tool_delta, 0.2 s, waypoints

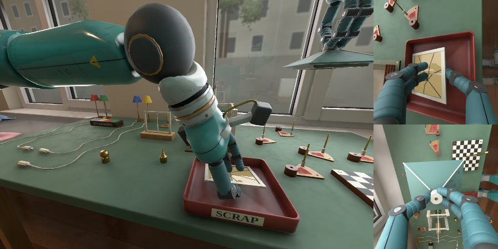R 339 -91 352, 0 100 0, -24 0 -97, 12, tips 0 -17 145, 12 11 146, -12 15 147. L 87 164 207, 49 85 21, -21 34 -92, 31, tips 0 25 145, 12 -23 147, -12 -23 146. Base. Head 7 17. Camera 196, 0 30 96, 100 0 0

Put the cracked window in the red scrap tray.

R500500499500500500488t500519492i500490496m500479490 L502511498491496496507t500503500i500496500m500497500 B500500500 E501500
